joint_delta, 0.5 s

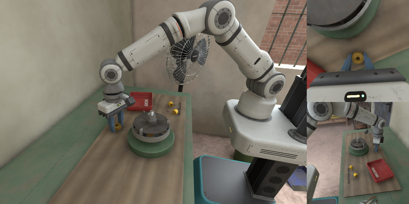R joints -26 48 74 0 58 -131, 648 294 25, 0 1 -100, 38 93 1, 34. Torso joints 397. Camera 416 734 413, 17 -85 -50, -98 -22 3

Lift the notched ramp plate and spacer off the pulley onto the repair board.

R500501502500498500512
